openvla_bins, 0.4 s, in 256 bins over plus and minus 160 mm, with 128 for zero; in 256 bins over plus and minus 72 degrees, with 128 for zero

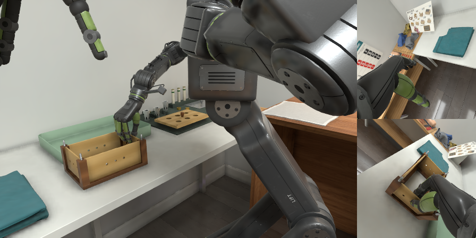R -171 70 934, 3 95 30, -61 25 -75, 2, tips 15 37 125, 21 55 126, 4 54 125, -12 49 122, -28 50 109. L -158 -82 321, 4 95 31, 99 -7 10, 96, tips 15 12 123, 21 -106 124, 4 -106 125, -13 -107 122, -28 -104 102. Base. Camera 1192, -3 -95 -31

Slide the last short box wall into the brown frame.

128 126 127 128 128 128 20 129 118 130 128 137 131 128 131 128 128 132 129 128 131 128 128 128 128 128 128 128 255 128 128 128 128 128 128 128 128 128 128 128 128 128 128 128 128 128 128
